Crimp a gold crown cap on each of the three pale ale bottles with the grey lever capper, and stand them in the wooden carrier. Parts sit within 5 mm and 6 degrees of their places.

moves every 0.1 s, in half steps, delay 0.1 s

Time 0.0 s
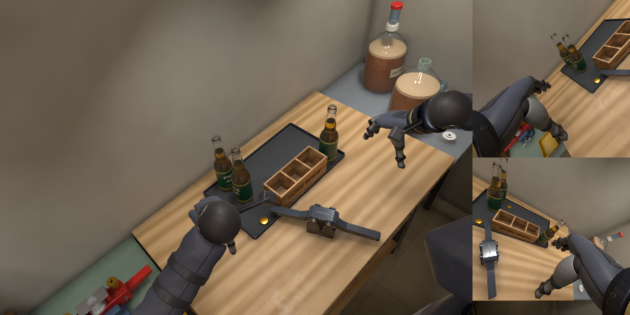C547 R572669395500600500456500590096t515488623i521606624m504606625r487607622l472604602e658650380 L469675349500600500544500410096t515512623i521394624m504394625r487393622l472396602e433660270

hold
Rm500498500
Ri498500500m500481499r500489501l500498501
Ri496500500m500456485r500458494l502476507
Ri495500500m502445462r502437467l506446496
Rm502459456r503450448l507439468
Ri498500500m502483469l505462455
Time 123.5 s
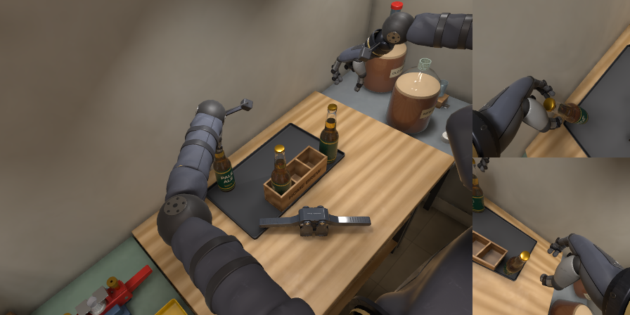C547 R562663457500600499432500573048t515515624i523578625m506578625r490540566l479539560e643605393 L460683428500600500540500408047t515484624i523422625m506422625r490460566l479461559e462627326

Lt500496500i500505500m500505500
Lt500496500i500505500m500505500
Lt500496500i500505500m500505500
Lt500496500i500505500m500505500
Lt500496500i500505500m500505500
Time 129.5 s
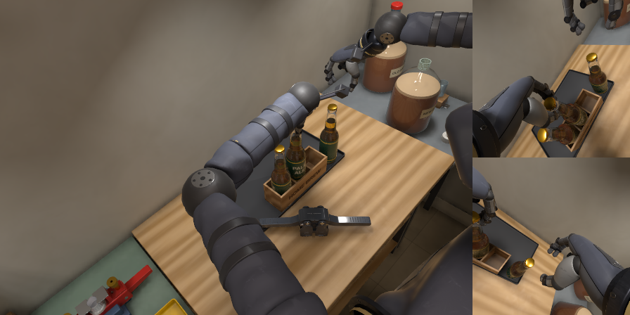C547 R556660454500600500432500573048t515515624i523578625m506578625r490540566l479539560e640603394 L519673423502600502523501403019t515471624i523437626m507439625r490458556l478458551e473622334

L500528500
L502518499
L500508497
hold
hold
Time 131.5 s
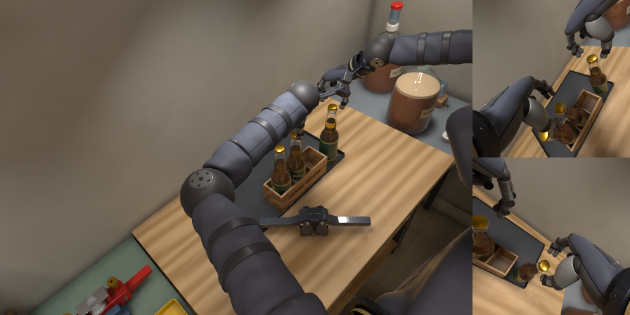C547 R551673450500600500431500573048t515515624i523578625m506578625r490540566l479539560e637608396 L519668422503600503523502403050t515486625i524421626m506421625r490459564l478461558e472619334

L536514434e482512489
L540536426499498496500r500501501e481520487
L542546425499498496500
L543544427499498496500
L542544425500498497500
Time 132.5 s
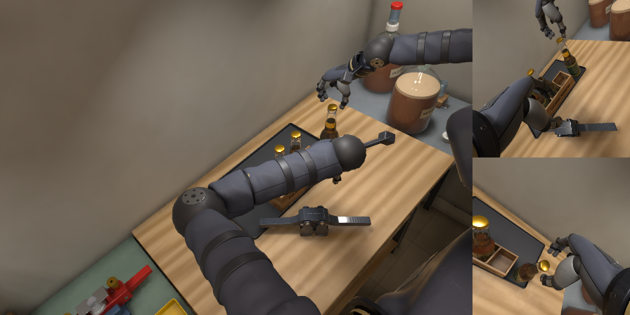C547 R551673450500600500431500573048t515515624i523578625m506578625r490540566l479539560e637606396 L539681389508600504528501404049t515485625i524421626m506421625r490460566l479461560e467629330

hold
hold
R500500500
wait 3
R500500500
hold
hold
R500522500
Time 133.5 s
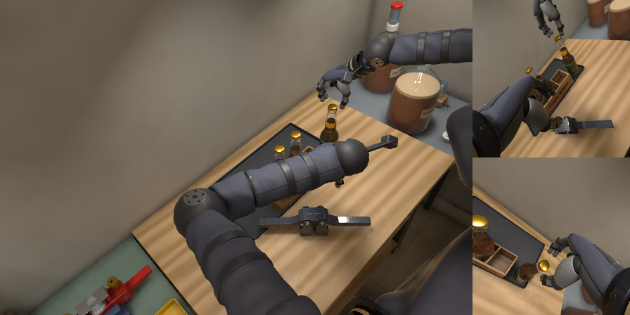C547 R551673451500600500431500573048t515515624i523578625m506578625r490540566l479539560e637606396 L540681388509600504528501404049t515485625i524421626m506421625r490460566l479461560e468629330

R500542500
R500548500
R500538500500502500500
R500522500
hold
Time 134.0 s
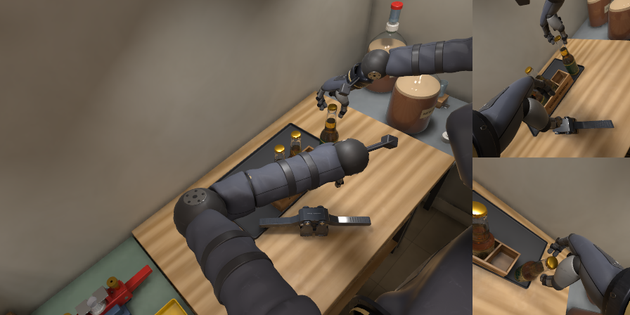C547 R551683451500600500432500573048t515515624i523578625m506578625r490540566l479539560e635610396 L540681388509600503528501404049t515485625i524421626m506421625r490460566l479461560e468629330

hold
hold
Rt500505500i500496500m500496500
Ri500495500m500495500
Rt500505500i500495500m500495500
Rt500504500i500495500m500495500
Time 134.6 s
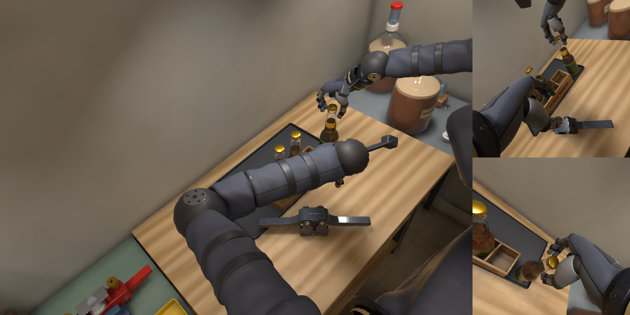C547 R551683451500600500432500573040t515519624i523574626m506574625r490540566l479539560e635611396 L540681388509600504528501404049t515485625i524421626m506421625r490460566l479461560e468629330

Rt500504500i500495500m500495500
Ri500495500m500495500
Rt500504500i500495500m500495500
Rt500504500i500495500m500495500
Rt500504500i500495500m500495500
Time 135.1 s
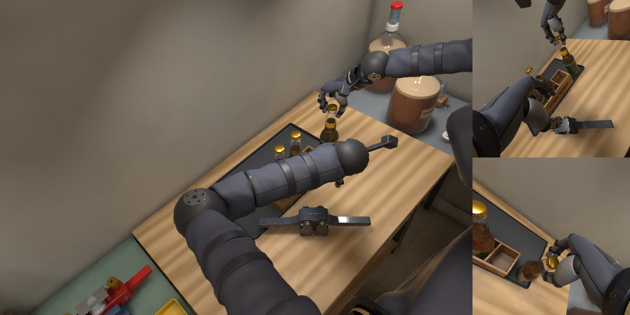C547 R551683451500600500432500573028t515524624i523567626m506567625r490540566l479539560e635611396 L540681388509600504528501404049t515485625i524421626m506421625r490460566l479461560e468629330

Rt500504500i500494500m500495500
Rt500499500i500494500m500495500
Ri500499500m500497500
Rt501514497i499494498m500495498r500500499l500500499
Rt502528491i498489495m500491495r500500497l500500497
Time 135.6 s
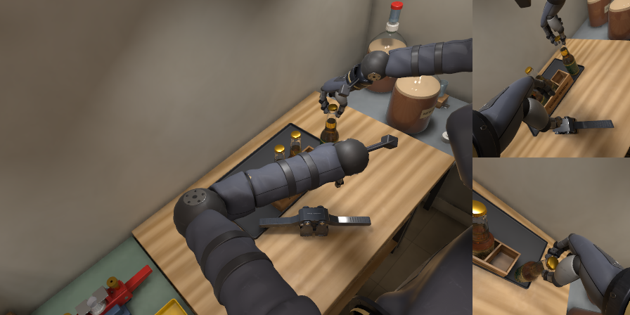C547 R551683451500600500432500573022t515524625i524562626m506561626r490540566l479539560e635611396 L540681388509600504528501404049t515485625i524421626m506421625r490460566l479461560e468629330

Rt504536486i498484493m499486492
R500492500r500500497l501500497
R500480500i497483494m499485493r500500497l501501498
R497458500r500500497l501501498
R498438497t503532487r500500497l500500498
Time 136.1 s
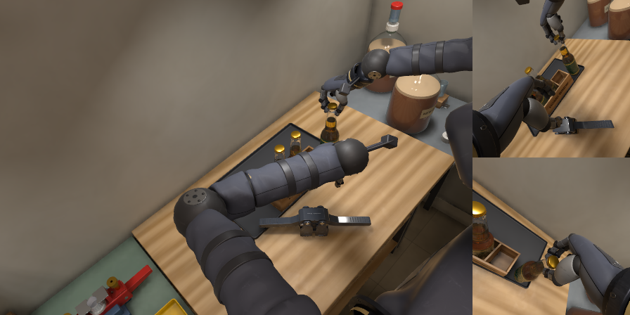C547 R551681451500600500432500573018t515529624i524562625m505561625r490540562l479540556e635610396 L540682388509600503528501404049t515485625i524421626m506421625r490460566l479461560e468629330

R494416492i497481493m500484492r500500497l500500498
R488406487e504462495
R475414479r500501497l500501498e493462497 L499498498
R462430468501498502500e486468501
R452454458e482478503
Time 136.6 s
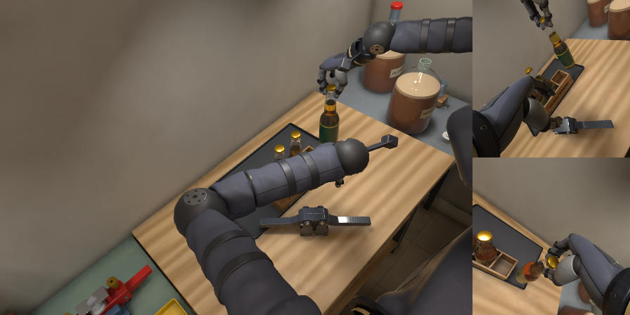C547 R547661447500600500432499573018t515528624i523562626m505561625r491541558l479541552e636603395 L540681388509600503528501404049t515485625i524421626m506421625r490460566l479461560e468629330

R446472453r499501499l500501499e476482505
R450492455e470488507
R457502462e475494506
R471504474r500502499e484498505
R485500486501500502500e490498503
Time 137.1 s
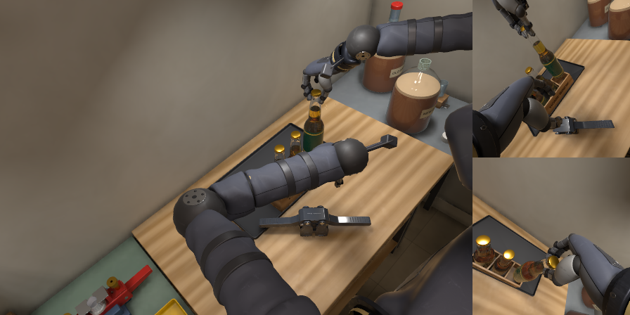C547 R534657436499600501431499573018t515528624i523562626m505561625r490542556l478542551e630599396 L539681388509600503528501404049t515485625i524421626m506421625r490460566l479461560e468629330

R494498492e496498501
hold
hold
hold
hold
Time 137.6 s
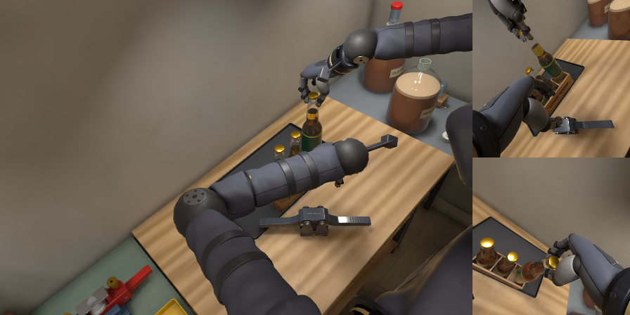C547 R533658435498600501431498573018t515528624i523562626m505561625r490543556l478542551e628598397 L539681388509600503528501404049t515485625i524421626m506421625r490460566l479461560e468629330

R500496497
R500494497
R500494497
hold
hold
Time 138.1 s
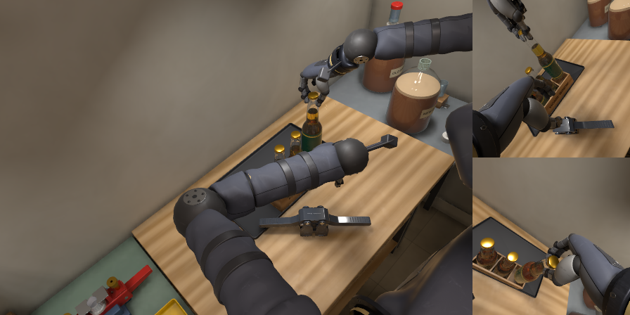C547 R533657435498600501431498573018t515528624i523562626m505561625r490543556l478542551e629598397 L539681388509600503528501404049t515485625i524421626m506421625r490460566l479461560e468629330

R500500497
R500504497
R502506499
R502508499
R500512497498500501500
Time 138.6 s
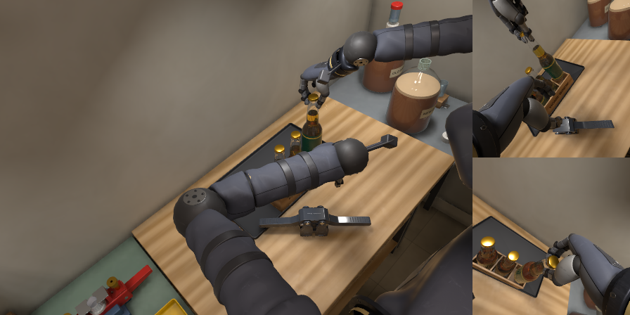C547 R533659435498600501431498573018t515528624i523562626m505561625r490543556l478542551e629599397 L539681388509600503528501404049t515485625i524421626m506421625r490460566l479461560e468629330

R500518497
R500528497
R500538497
R499548498
R500554500e495520504
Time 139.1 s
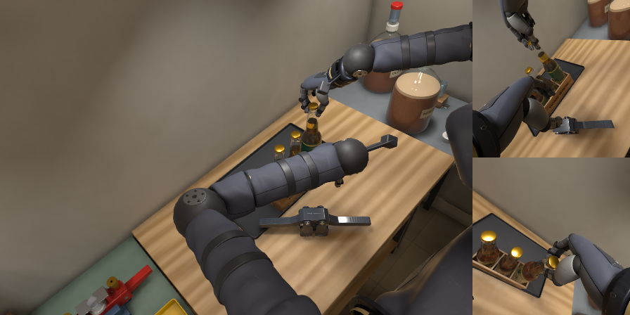C547 R533668435498600500431498573018t515528624i523562626m505561625r490543556l478542551e628603398 L539681388509600503528501404049t515485625i524421626m506421625r490460566l479461560e468629330

R502550499e491520504
R500540497e492514503
R500528497501500502500t502532487i497481492
R500518497
R500508497
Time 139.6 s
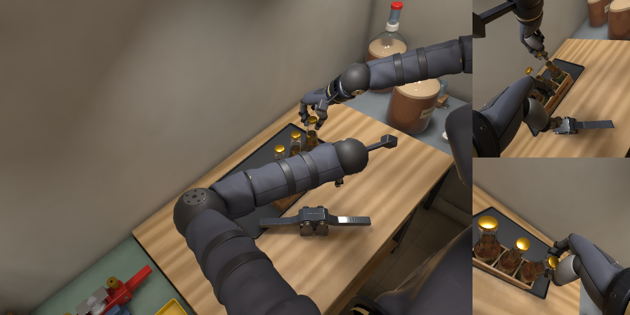C547 R533680435497600501431498573018t515528624i523562626m505561625r490543556l478542551e627608398 L539681388509600503528501404049t515485625i524421626m506421625r490460566l479461560e468629330

hold
hold
R500500500t501517495i499490497m500492497
R500498500t501500500i500499500m500499500
Rt500499500i500502500m500501500
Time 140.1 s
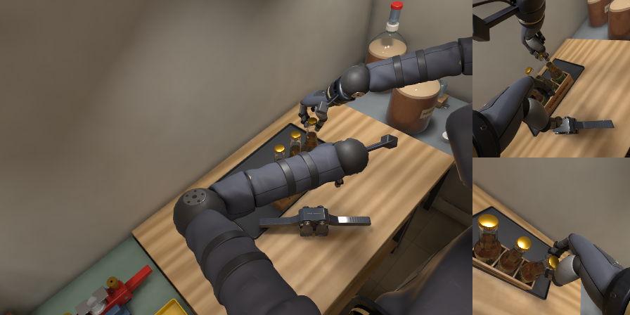C547 R533681435497600501431497573018t514528624i524562626m505561625r490543556l478542551e626609399 L539681388509600504528501404049t515485625i524421626m506421625r490460566l479461560e468629330

Rt500498500i499503500m500503500
Rt500497499i499504499m500504499
Rt500493500i500508500m500509500r500499502l500499501
Rt500487500i500517499m500516500r500496504l500500503
R500494500t500481500i501522499m501522500r500499505l500499503
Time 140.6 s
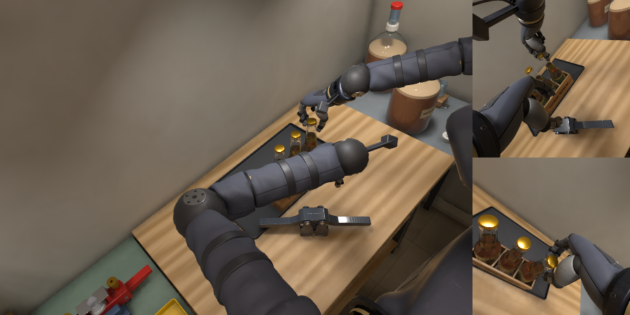C547 R533681435497600501431498573033t515521624i523570626m505569625r490543557l478541552e626609399 L539681388509600504528501404049t515485625i524421626m506421625r490460566l479461560e468629330

R501472502t500484500i500518500m501519500r500499503l501497504
R506452508m501511500r500501504l501498505
R526468536497500502500i500503500r500500504l500500503
R545498566495502504500l500500503
R556522580494502505500r500500502e513512498
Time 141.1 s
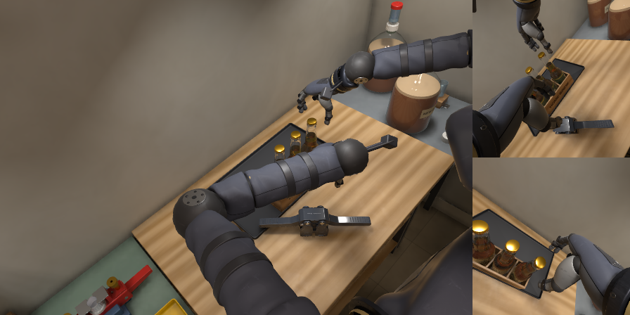C547 R537674440496600500432498573072t515503624i523591625m506590626r490541564l478540558e629606398 L539681388509600504528501404049t515485625i524421626m506421625r490460566l479461560e468629330

R556532583494502505500
R545530569495500504500r500499501
R532522548497500502500r500499501
R518510524
hold
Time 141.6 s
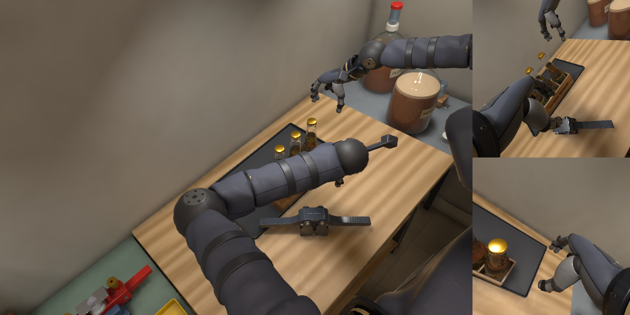C547 R548681458493600494432499574072t515503624i524591625m506590626r490540566l478539559e631612398 L539681388509600504528501404049t515485625i524421626m506421625r490460566l479461560e468629330

hold
hold
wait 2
R498500501
hold
hold
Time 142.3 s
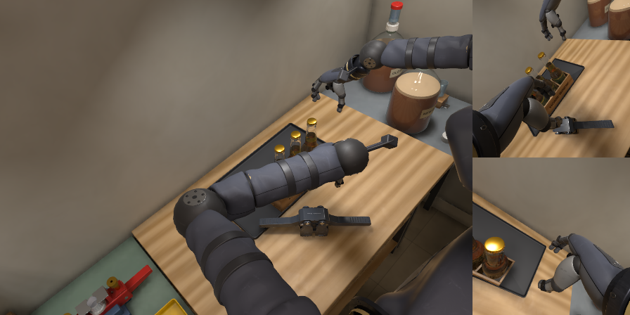C547 R549681458493600495432499574072t515503624i524591625m506590626r490540566l478539559e631612398 L539681388509600504528501404049t515485625i524421626m506421625r490460566l479461560e468629330

R499500498
hold
hold
hold
hold
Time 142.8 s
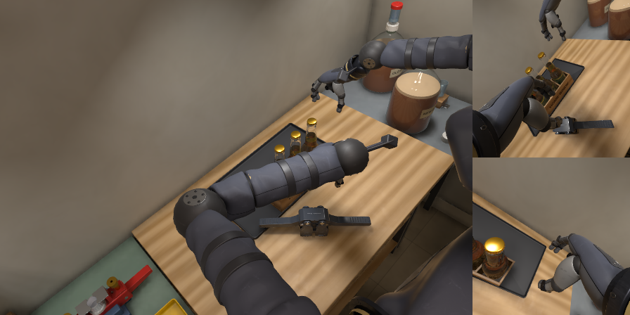C547 R548681458493600495432499574072t515503624i524591625m506590626r490540566l478539559e631612398 L539681388509600504528501404049t515485625i524421626m506421625r490460566l479461560e468629330

hold
hold
hold
hold
hold
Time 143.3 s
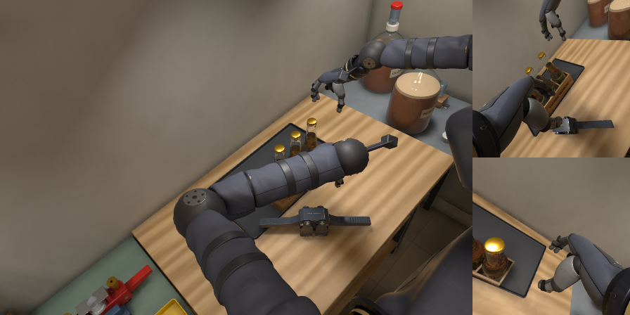C547 R548681458493600495432499574072t515503624i524591625m506590626r490540566l478539559e631612398 L539681388509600504528501404049t515485625i524421626m506421625r490460566l479461560e468629330

done
